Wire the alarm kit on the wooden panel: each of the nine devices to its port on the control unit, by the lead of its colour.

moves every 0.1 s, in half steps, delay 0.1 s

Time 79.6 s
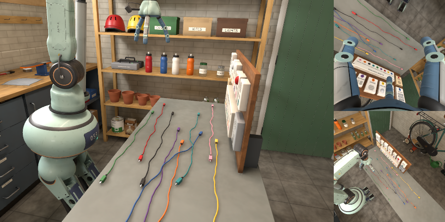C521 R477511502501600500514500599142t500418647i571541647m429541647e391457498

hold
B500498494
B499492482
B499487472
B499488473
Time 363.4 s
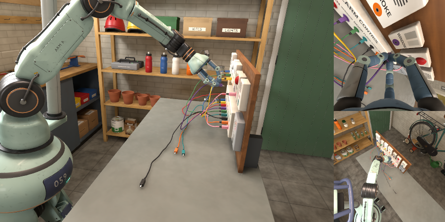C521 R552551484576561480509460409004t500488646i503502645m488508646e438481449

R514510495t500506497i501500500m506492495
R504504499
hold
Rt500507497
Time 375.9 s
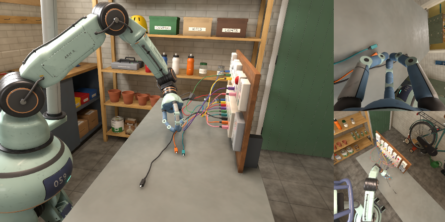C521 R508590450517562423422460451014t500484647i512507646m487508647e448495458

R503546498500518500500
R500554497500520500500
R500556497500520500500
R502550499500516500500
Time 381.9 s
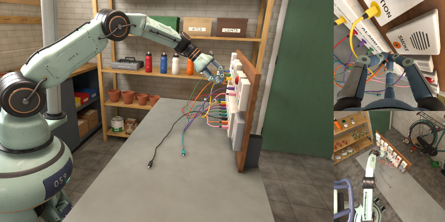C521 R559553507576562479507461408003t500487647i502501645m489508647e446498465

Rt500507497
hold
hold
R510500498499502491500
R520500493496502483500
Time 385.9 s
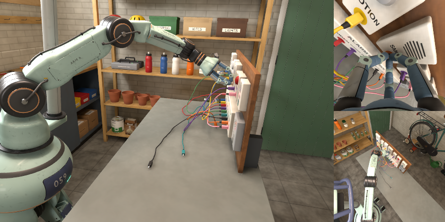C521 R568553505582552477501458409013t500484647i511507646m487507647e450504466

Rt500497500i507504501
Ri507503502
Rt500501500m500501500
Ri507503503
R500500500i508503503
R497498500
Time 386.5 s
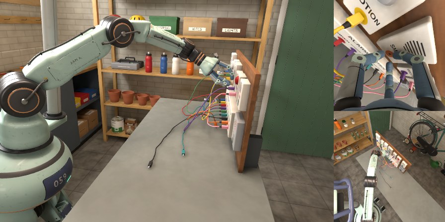C521 R567553505582552477501458409023t500479647i515509645m482511647e450504466

R491494501i509503503
R481494504i508503503
R471494508
R458494510i498500500
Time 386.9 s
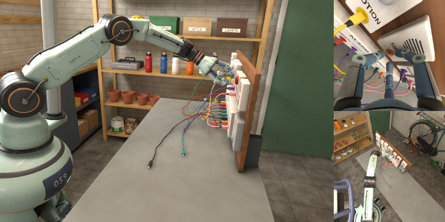C521 R564552505582552477501458409029t500480647i523512648m482511647e448500466

R445494512500500503500i495498498
R433494515503500508500
R421502516504500512500
R422526511503500515500
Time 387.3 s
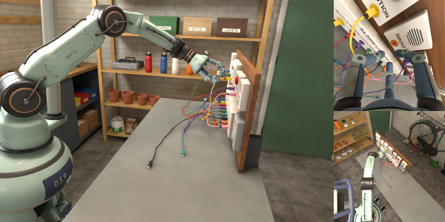C521 R551551508580555478503459409026t500480647i519510647m482511647e440491465

R429556503505502518500i499500500
R444572497505502518500
R461574493504500517500
R473566492502500513500
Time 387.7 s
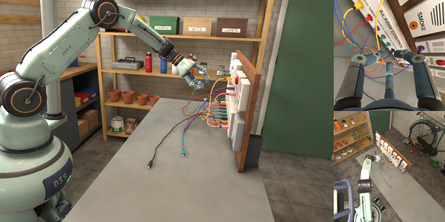C521 R537563509573565479507463408025t500480647i518510647m482511647e437488464

R477558492502500510500
R485542496503500508500
R488530496
R492518499500500503500
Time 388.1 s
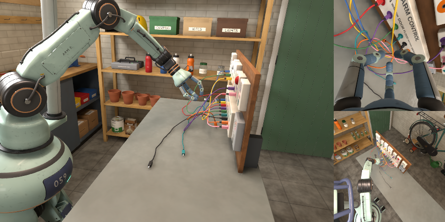C521 R533575508569570481509465407025t500480647i518510647m482511647e438489464

hold
hold
hold
hold
R489498491500494500500
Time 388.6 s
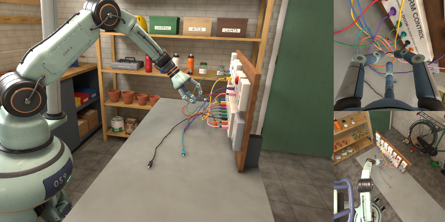C521 R532576507568571480510465407025t500480647i518510647m482511647e438489465

R476498483500488500500
R464498469500482497500
R458500461500474497500
R455502453500470497500
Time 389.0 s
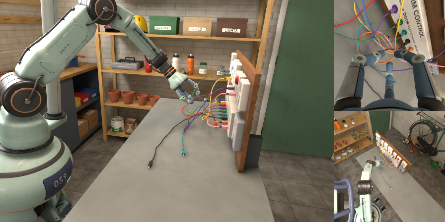C521 R526576503571569488519464409025t500480647i518510647m482511647e433481457

R459506448500466497500
R467510453502468499500
R473512458502472499500
R479510463500476500500
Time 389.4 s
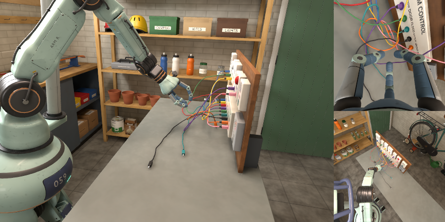C521 R518577493573568506540464416025t500480647i518510647m482511647e428473446

R483510465499478498500
R488510469500480497500
R489510471502480499500
R490510472500482500500
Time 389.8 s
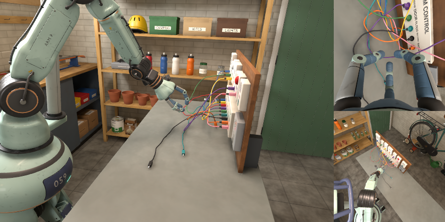C521 R515580486572567518553464423025t500480647i518510647m482511647e427470440

R492510474499484498500
R492510474500484497500
R493512473502482499500
R495512472502482499500
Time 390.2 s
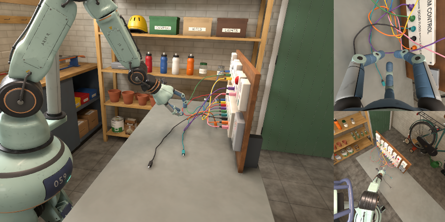C521 R513582480570566527561463430025t500480647i518510647m482511647e428470435

R494514470499484498500
R494516467499482498500
R495516465502482499500
R496516466502484499500
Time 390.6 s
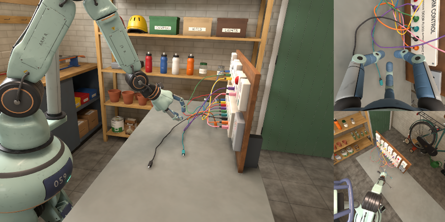C521 R511585474567565536570462439025t500480647i518510647m482511647e430470431

R496514473500488500500
R497508485
hold
hold
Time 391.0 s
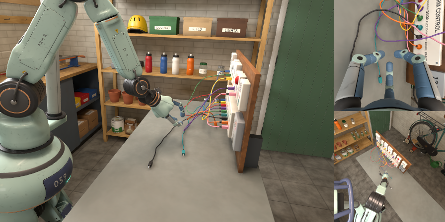C521 R510588469564565541574462444025t500480647i518510647m482511647e432471428

hold
hold
hold
R502494510503508500500t500496500i503502500m497501500
R504486524505520504500
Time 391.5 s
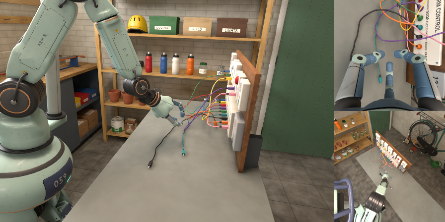C521 R511587470565564540572463442026t500479647i518510647m482511647e431471429

R505480531507530507500
R505480531509534509500
R505484528509532509500
R506484525509532509500
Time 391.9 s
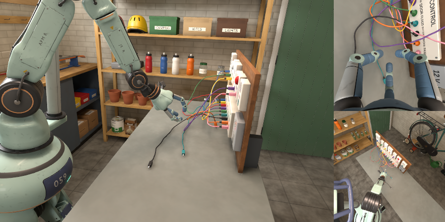C521 R512583476569566528559471424032t500476647i521512647m479512647e428469434

R504486524509532509500
R504488524509530509500
R507490524509530509500
R509490523509532509500
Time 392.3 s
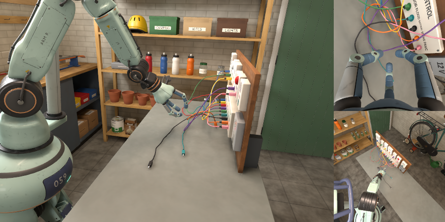C521 R513580481570570517541480411032t500476647i521512647m479512647e426469438

R510492525509534509500
R514492527509536509500
R519494531511542512500
R524498534512548514500
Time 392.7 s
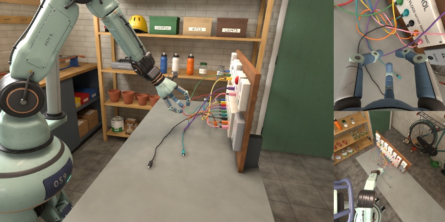C521 R516578487567574503516489402032t500476647i521512647m479512647e428472444

R530506535512548514500
R533512533514548512500
R530512525511538509500
R523510518507526507500
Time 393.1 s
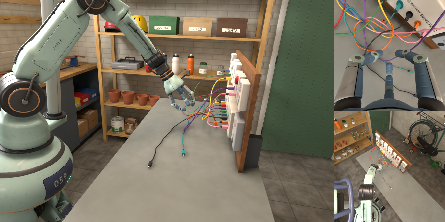C521 R523580493558581489484498401032t500476647i521512647m479512647e434479453

R511504509
R502500503501504502500
R500500500
hold
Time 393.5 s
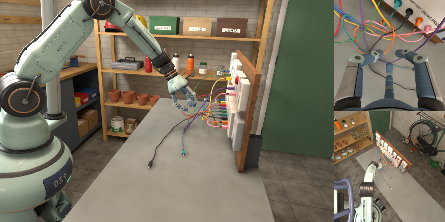C521 R524581495556582487478499402032t500476647i521512647m479512647e436482455

hold
hold
R506508498
R514518495502500499500
R520528493
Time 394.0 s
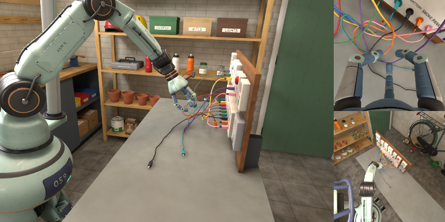C521 R525583494556582487478500402032t500476647i521512647m479512647e437483455

R521534492
R523536494
R521532492
R518524495
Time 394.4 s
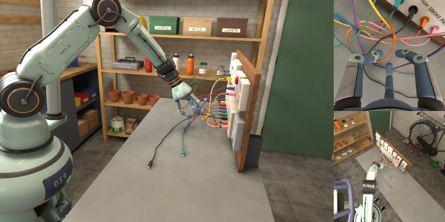C521 R530590493556582487478500402032t500476647i521512647m479512647e442487456

R512518496502500499500
hold
hold
R500500500
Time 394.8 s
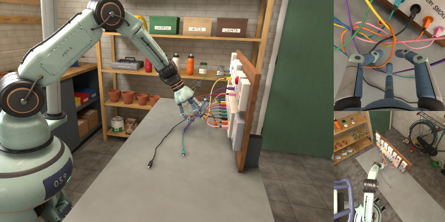C521 R532593492556582488478501402032t500476647i521512647m479512647e444489456

hold
Rt500505500i496497500m504498500
hold
Rt500505500i496497500m504498500
Rt500505500i495498500m505497500
Rt500505500i495498500
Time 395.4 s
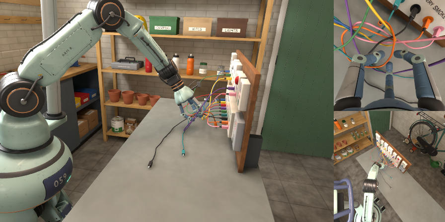C521 R532593492556582488478501402023t500481647i517509647m483510647e444489456

Rt500505500i495498500m505497500
Rt500505500i495497500m505497500
Rt500505500i495497500m505497500
Rt500505500i495497500m505497500
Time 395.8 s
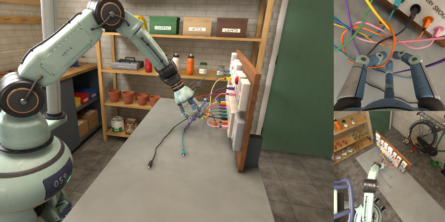C521 R532593492556582488478501402011t500487647i512507647m488507647e444489456

Rt500505500i495497500m505497500
Rt500505500i495497500m505497500
Rt500505500i495497500m505497500
Rt500504498i494497497m506497497
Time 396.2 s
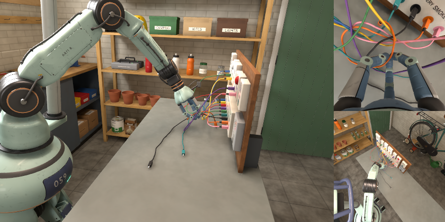C521 R532593492556582488478501402001t500492647i507504648m493504648e444489456

Rt500506497i493496496m507496496
Rm507496496
hold
Rt500509496i490494494m511494494
Rt500511495i486492492m514492492
hold
hold
Rm513492491
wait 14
R498494501
R498486501499500498500
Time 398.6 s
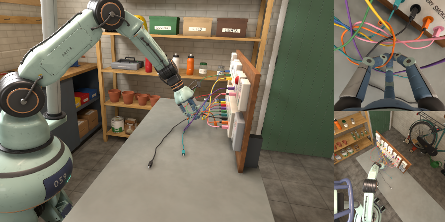C521 R532593492556582488478501402000t500494647i506504648m494504647e443489456

R496482501
R496480501
R495478503499500498500
R495476503
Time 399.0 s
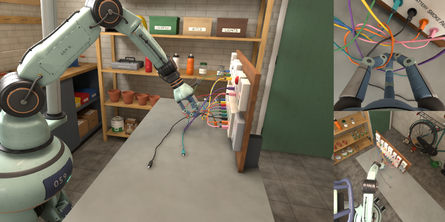C521 R531588492557581487478500402000t500494647i506504648m494504647e441487456

R492472503500500497500
R491470504500500497500
R489470505498500497500
R489468505498500497500
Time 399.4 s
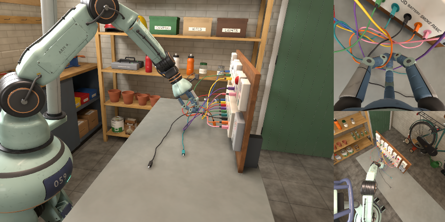C521 R529582493559580487478500402000t500494647i506504648m494504647e438483455

R485464506499500496500
R482464505499500496500
R480464507499500496500
R481466508498502497500
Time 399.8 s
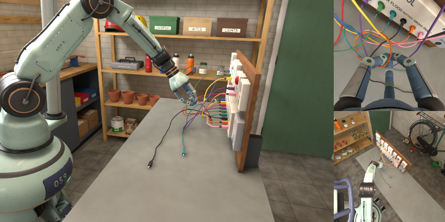C521 R526575495561578487478500402000t500494647i506504648m494504647e434479453

R480470509498502497500
R480474509499500496500
R479474508
R479476508499500498500
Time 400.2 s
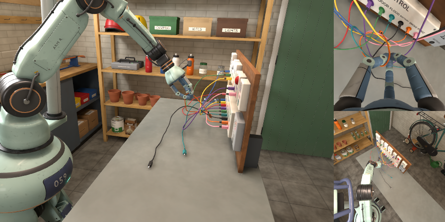C521 R522568496564576486478500403000t500494647i506504648m494503647e429476452

R480480507499500498500
R482484505499500498500
R483484507499500498500
R485486506
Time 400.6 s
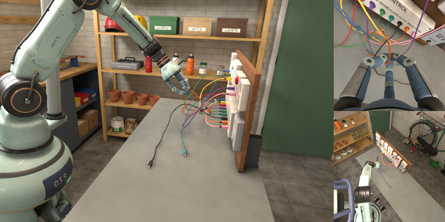C521 R517564498565575485478500403000t500494647i505503648m494503647e426474452

hold
R498498501
hold
hold
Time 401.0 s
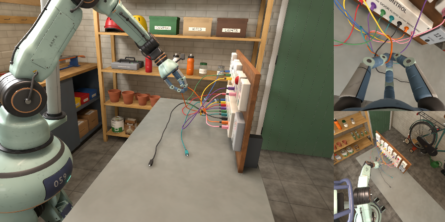C521 R516563498565575485478500403000t500494647i505503648m494503647e425473452

hold
hold
hold
hold
